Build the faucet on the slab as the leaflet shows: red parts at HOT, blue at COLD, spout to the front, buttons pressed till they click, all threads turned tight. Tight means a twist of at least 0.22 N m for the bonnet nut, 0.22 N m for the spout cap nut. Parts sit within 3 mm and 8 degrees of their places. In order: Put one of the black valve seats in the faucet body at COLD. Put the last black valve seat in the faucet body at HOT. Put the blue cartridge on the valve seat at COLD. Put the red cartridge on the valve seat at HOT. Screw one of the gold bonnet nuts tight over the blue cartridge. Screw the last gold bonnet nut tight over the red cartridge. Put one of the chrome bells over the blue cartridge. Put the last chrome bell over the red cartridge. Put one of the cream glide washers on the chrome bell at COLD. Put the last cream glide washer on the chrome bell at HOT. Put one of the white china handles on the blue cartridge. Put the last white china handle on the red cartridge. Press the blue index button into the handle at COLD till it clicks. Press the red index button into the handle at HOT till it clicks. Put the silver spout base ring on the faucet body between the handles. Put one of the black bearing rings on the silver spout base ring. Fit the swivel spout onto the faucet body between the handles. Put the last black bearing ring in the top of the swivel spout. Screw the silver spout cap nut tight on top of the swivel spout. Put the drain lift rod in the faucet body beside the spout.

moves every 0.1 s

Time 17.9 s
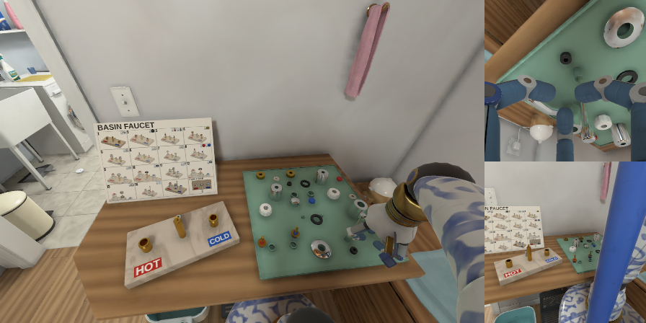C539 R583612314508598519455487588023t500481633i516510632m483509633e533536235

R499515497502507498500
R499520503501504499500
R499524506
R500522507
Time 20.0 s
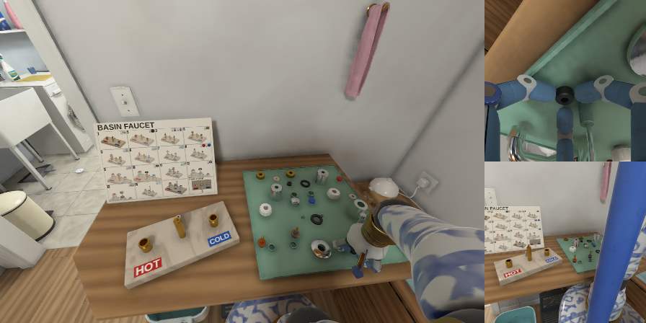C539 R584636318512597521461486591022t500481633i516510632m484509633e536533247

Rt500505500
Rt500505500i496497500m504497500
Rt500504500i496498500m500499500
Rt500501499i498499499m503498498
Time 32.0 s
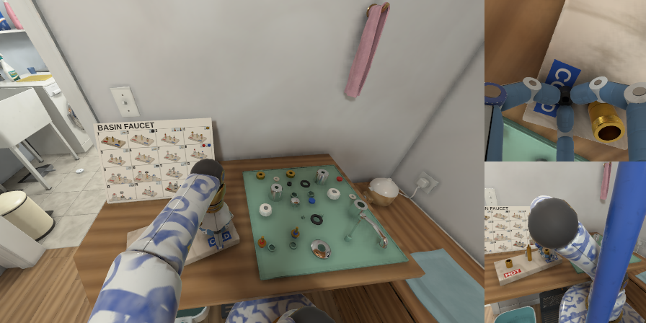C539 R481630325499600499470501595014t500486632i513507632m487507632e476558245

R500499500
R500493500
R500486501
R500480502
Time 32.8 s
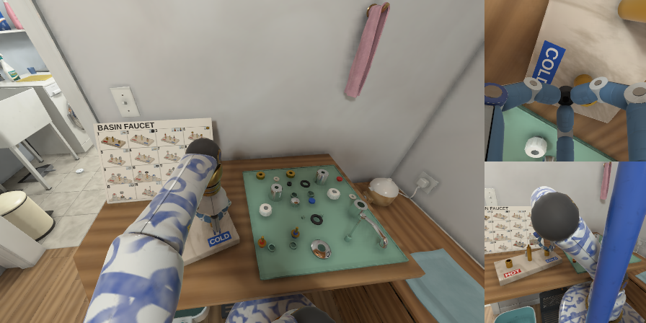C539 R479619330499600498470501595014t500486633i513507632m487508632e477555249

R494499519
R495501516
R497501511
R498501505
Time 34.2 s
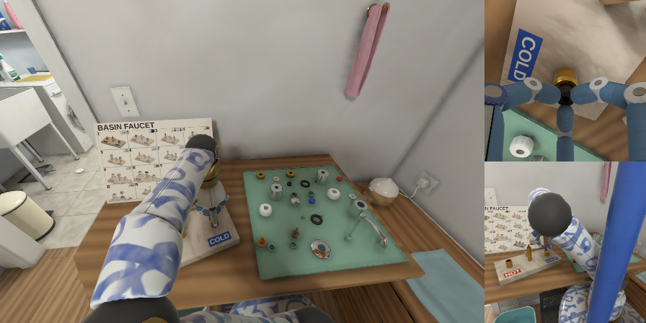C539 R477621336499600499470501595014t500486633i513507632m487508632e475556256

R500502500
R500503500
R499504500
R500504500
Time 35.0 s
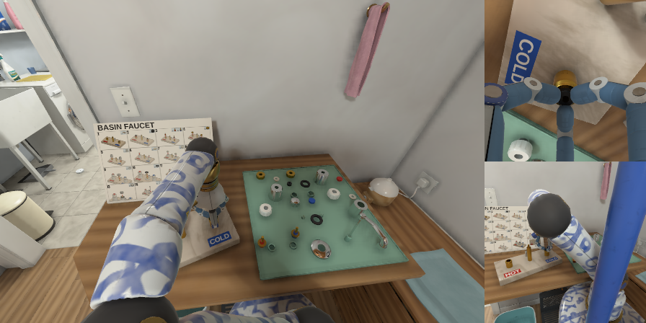C539 R477623336499600499470501595013t500486633i513507632m487507632e475556256

Rt500502499i498499499m502499499
Rt500499500i500500499m500500501
Ri501501500m499501500
Rt500498500i502501500m498501500
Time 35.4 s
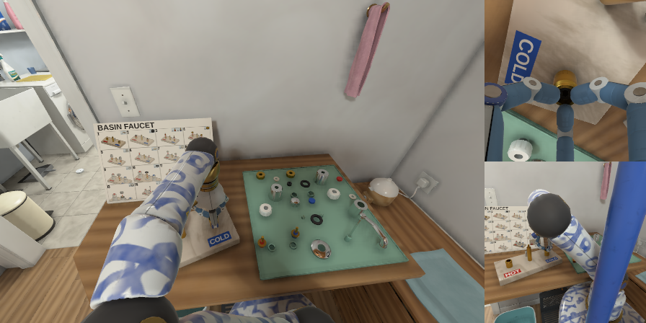C539 R477623336499600499470501595014t500485633i513507632m487508633e475556256

Rt500495500i504502501m496502500
hold
Rm498501500
hold
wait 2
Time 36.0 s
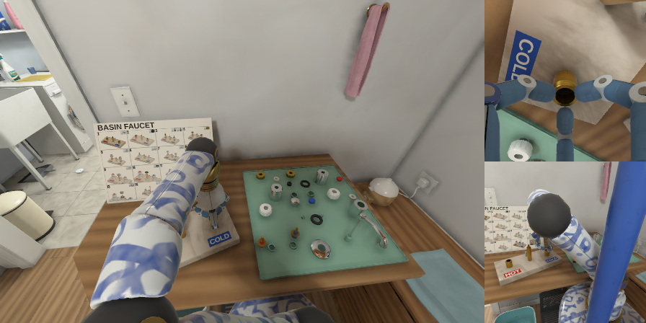C539 R477623336499600499470501595023t500481633i517509633m483509633e475556256

R504493498
R510486495500501500500t500498500i502501500m498501500
R524485487500503500500i502502500m498502500
R540488479500504500500t500498500e511494481
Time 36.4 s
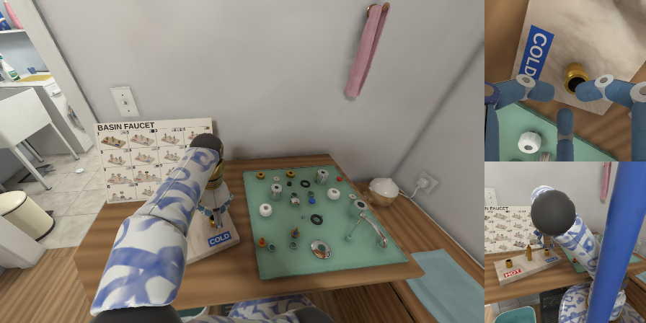C539 R482618333498600499472501596026t500479633i518510633m482510632e478554253

R551491475500505500500m499501500e510495480
R556494474500506499500e509496484
R558497477499507499500e508496491
R559500481499508499500e507495500
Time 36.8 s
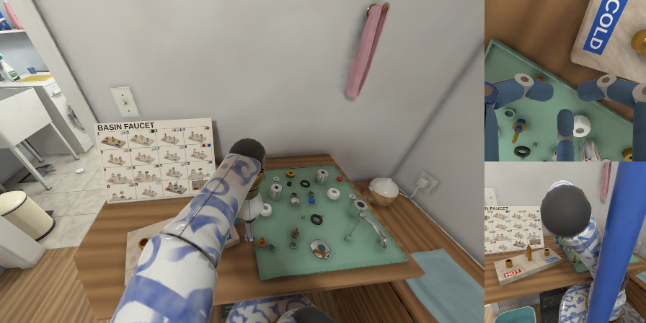C539 R502616325497600500479499598028t500478633i519511633m481511633e483552246

R562501487499508499500e508491510
R563502493499508498500e512486520
R561504506499508498500e520480530
R559505518499508498500e530476539
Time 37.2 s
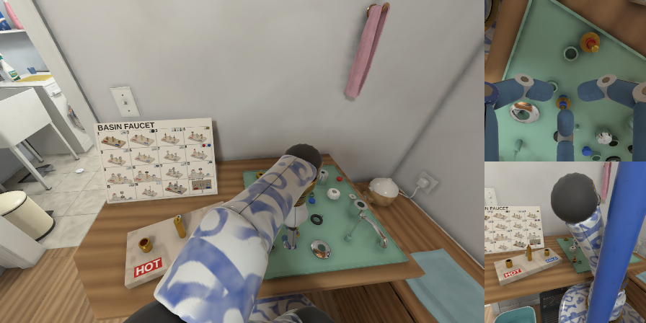C539 R528616321497600500491500600028t500478633i519511633m481511633e489545254

R551505533500509498500e540475543
R539504544500509498500e548477540
R526504544501507499500e546483532
R515503537501505499500
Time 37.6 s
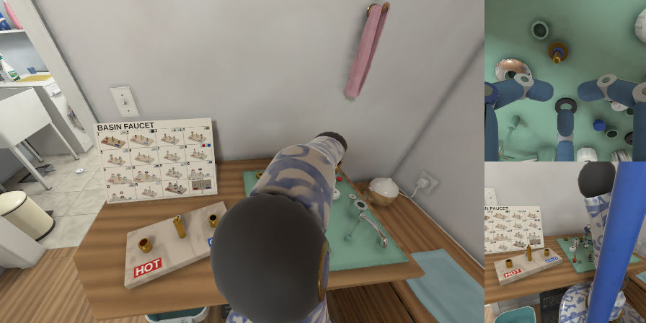C539 R548619337497600498504502600028t500478633i519511633m481511633e509535271

R509503534501504499500
R507502533502504499500e538494516
R504500533503504499500e511502523
R502501532502503499500e485509533
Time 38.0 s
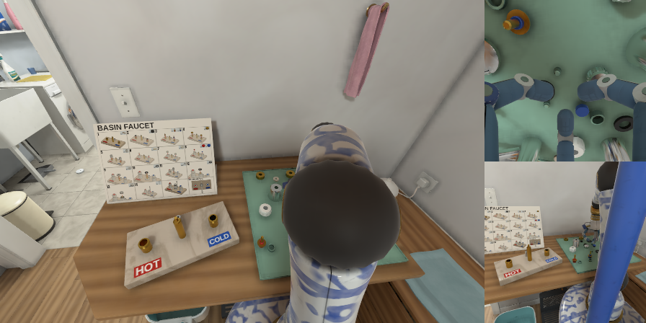C539 R551619351498600499510501599028t500478633i519511633m481511633e521533280

R501503532501503500500
R501503532501504500500
R499504542501505500500
R497505555501505500500
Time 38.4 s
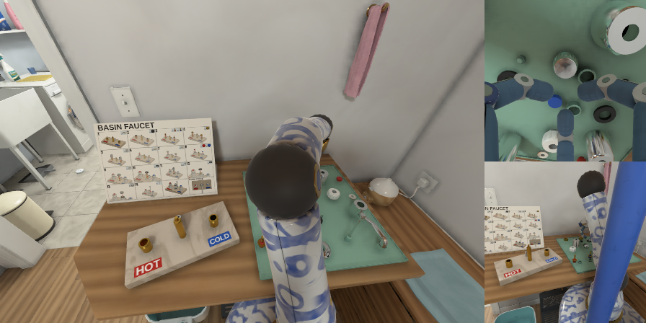C539 R551620363499600499515501599028t500478633i519511633m481511633e513541297

R496508556501505500500
R495508547501504501500
R495509531
R497510517502501500500
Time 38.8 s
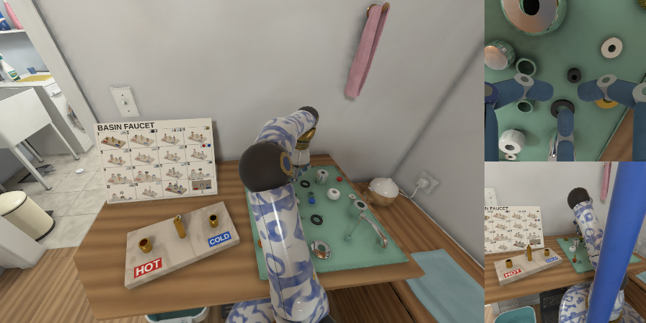C539 R549623384498600499522502598028t500478633i519511633m481511633e511552316

R499506507
R500502502
hold
hold
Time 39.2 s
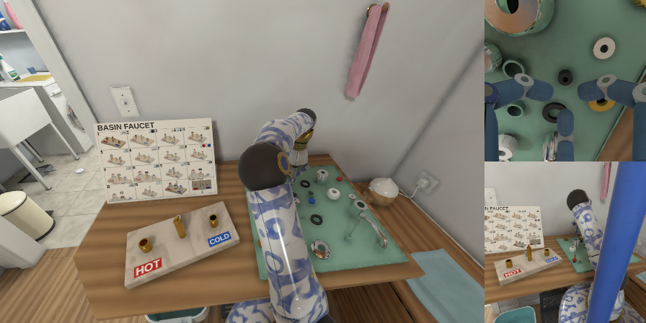C539 R548626387498600500522500597028t500478633i519511633m481511633e511553316

R500507500
R499515501e493509506
R499519501e491510507
R499518500
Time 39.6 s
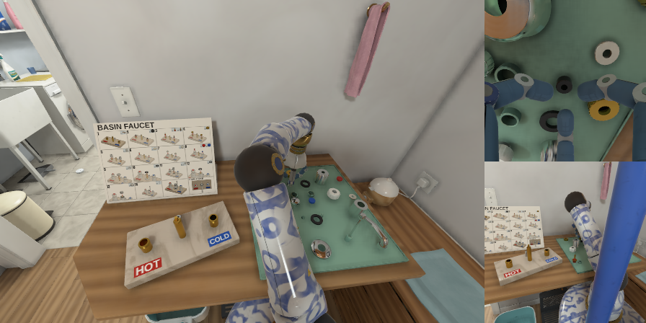C539 R548631388498600500522500597028t500478633i519511633m481511633e508556318

R501514499
R500509500
R500505500
hold
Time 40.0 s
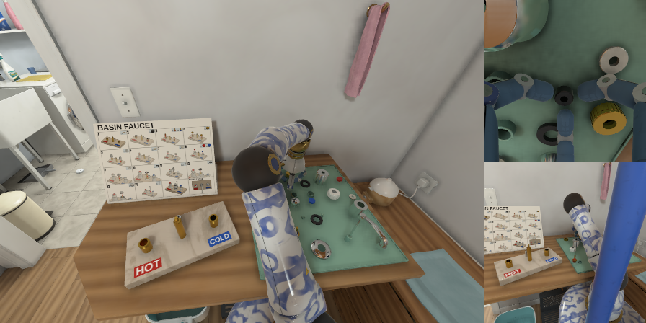C539 R548635388498600501522500597028t500478633i519511633m481511633e508557319

R500500500
Rt500503500i497498500m502498500
Rt500506500i495497500m504497500
hold
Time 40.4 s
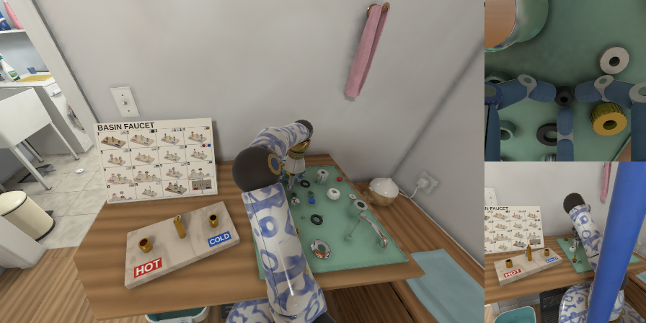C539 R548635388498600501522500597023t500481633i517510633m483510633e508557319

Rt500504500i495497500m504498500
Rt500504500i495497500m504498500
Rt500504500i495497500m504498500
Rt500500499i499499499m501499499
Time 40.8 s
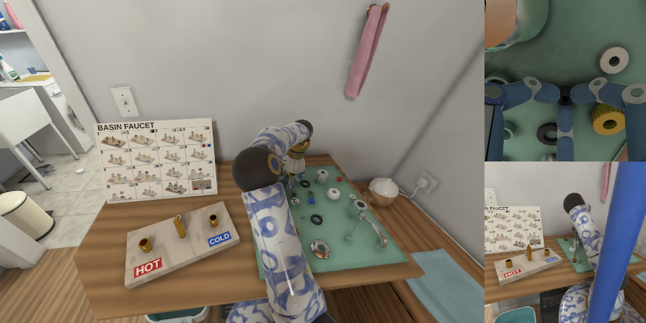C539 R548635388498600501522500597014t500485633i512508634m486508634e508557319

Rt500501498i496497496m504498497
Rt500502497i495497495m505497496
hold
Rt500503498
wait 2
R500491500
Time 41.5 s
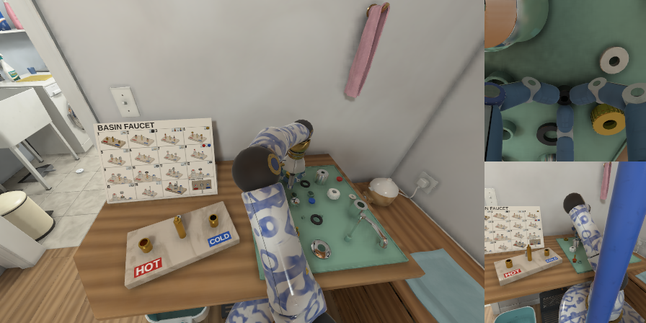C539 R548635388498600501522500597014t500485632i512507632m487507632e508557319

R498480499
R490467494500501500500
R481458489
R469460482500501500500
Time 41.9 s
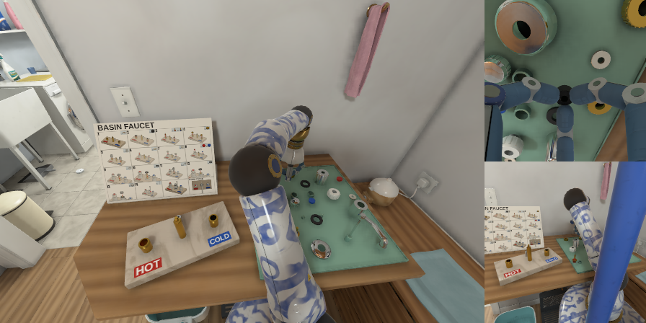C539 R542620384498600501523499597014t500485632i512507632m487507632e507553313

R459468476499502500500
R452477472499502500500e486482459
R450484471499502500500
R448488470499502501500
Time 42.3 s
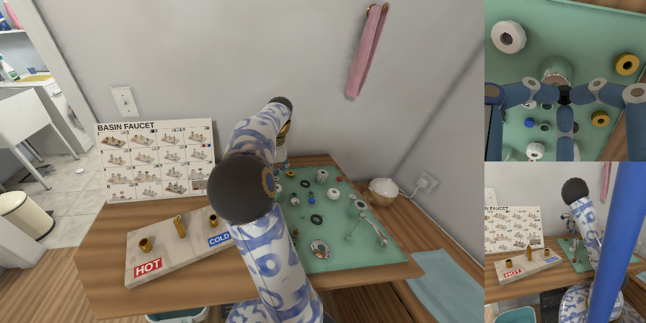C539 R522611372499600501526500597014t500485632i512507632m487507632e501545296

R446491469499502501500
R447492468499502500500
R447492469499503500500
R447493469
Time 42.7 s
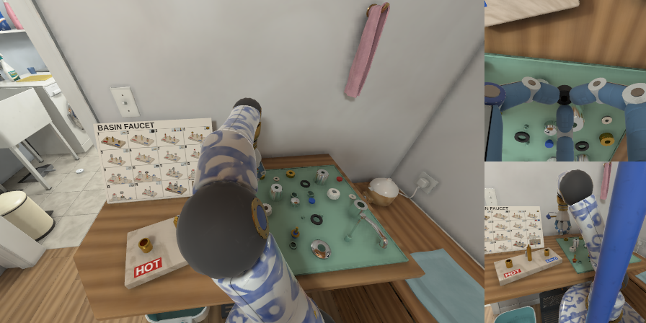C539 R500608358499600500530500596014t500485632i512507632m487507632e496542279

R447493469499502501500
R447493469499503501500
R447493469499503500500
R447493469499502500500
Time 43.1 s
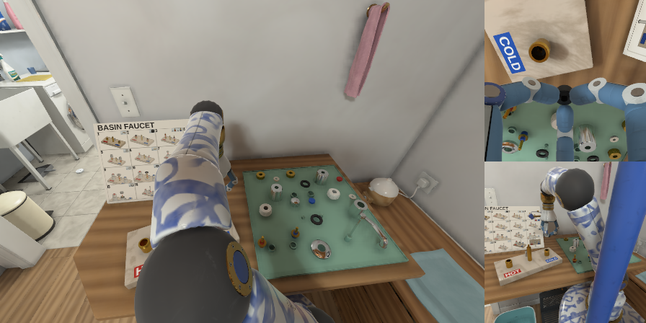C539 R480605346499600500533500595014t500485632i512507632m487507632e491543266

R446493469499502501500
R447493469499502501500
R447493469499502501500
R446496469499502501500
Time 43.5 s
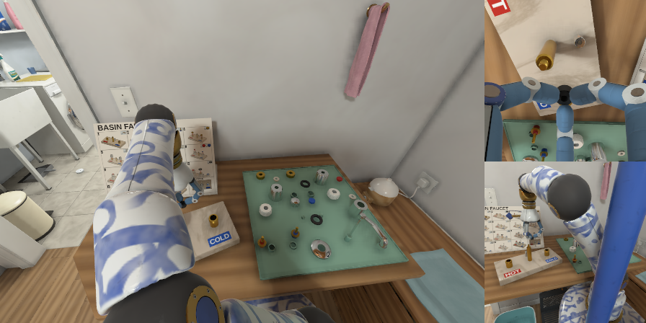C539 R455601331499600499536501593014t500485632i512507632m487507632e486547257

R447500469499502501500
R449508470i496497498m505496497
R453517473500501501500
R465527480500502501500
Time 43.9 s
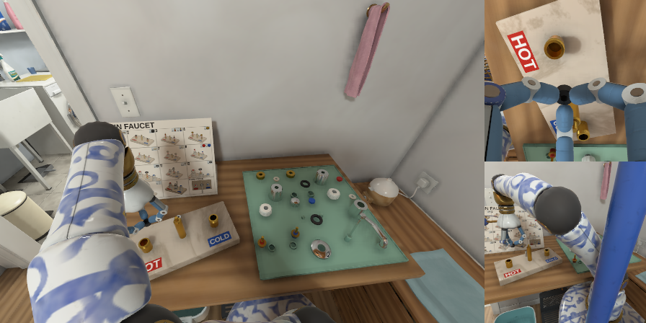C539 R435606319499600499538501593014t500485632i512507633m487507632e479553252

R477533487
R489528494
R497519498
R500510499
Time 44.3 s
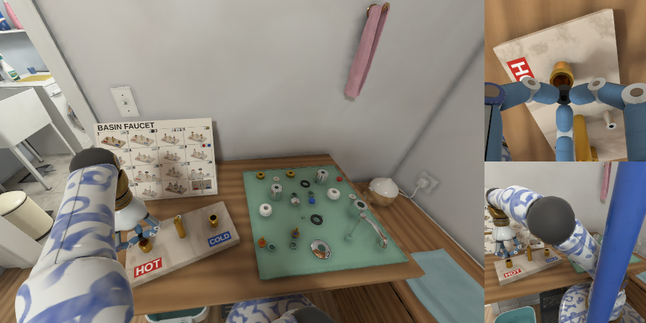C539 R431616316499600499539502592014t500485632i512507633m487507632e476557249

R500503500500500500500
hold
hold
R500502500
R500506499
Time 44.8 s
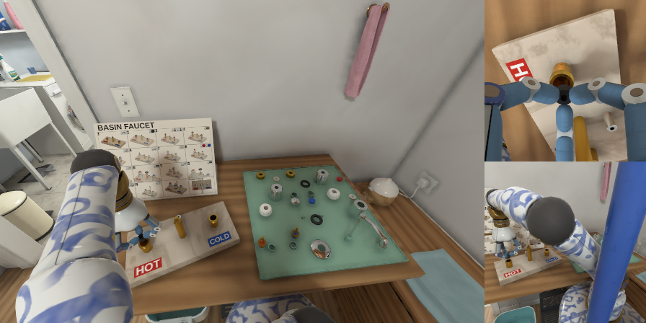C539 R431617316499600499539502592014t500485632i512507633m487507632e475558248

R500507498
R500506499
R500504499
hold
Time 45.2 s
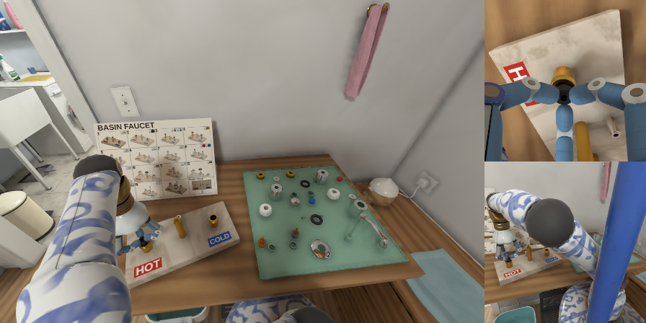C539 R431620316499600499539502592014t500485632i512507633m487507632e475558248

hold
hold
R501502500
R501504500
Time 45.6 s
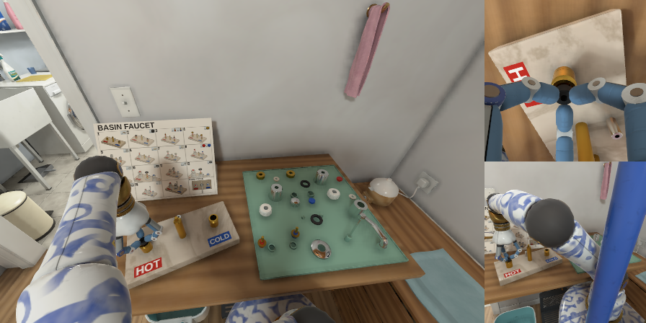C539 R431621315499600499539502592014t500485632i512507633m487507632e475558247

R500505500i497496497
R500505500
hold
hold
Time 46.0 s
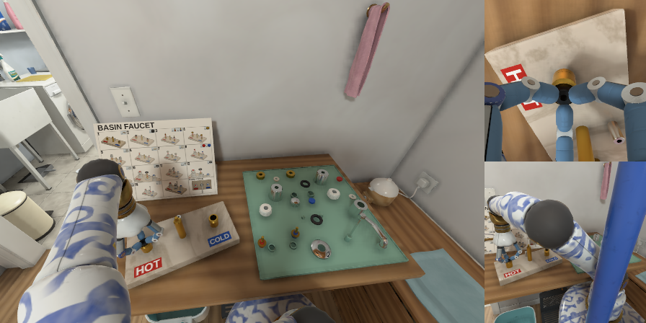C539 R431623315499600499539502592014t500484633i512506633m487507632e475559247

hold
Rt500502499i498499499m502498498
Rt500501500i499500500m500500501
Rt500499500i501501500m499501500
Rt500498500i502501500m498501500
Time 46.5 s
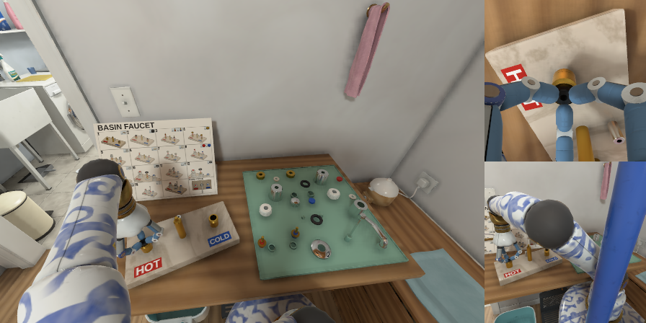C539 R431622315499600499539502592014t500484633i512506633m487507633e475559247

Rt500497500i503501500m497502500
Rt500497500i505503500m497502500
hold
Ri502502500
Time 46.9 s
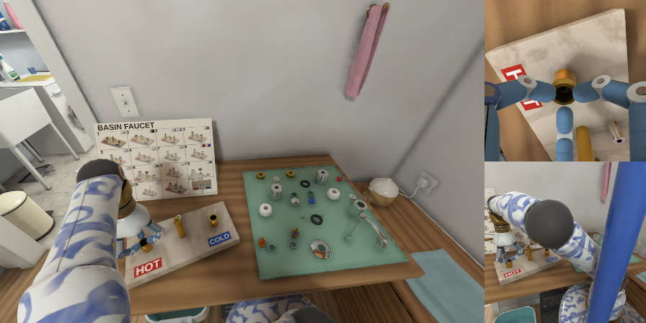C539 R431622315499600499539502592022t500481633i516509633m484509633e475559247

hold
Rm500501500
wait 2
Rt500498502i502502502m498501502
Rt500485511i514508511m486508511
Rt500465516i533519517m466519517
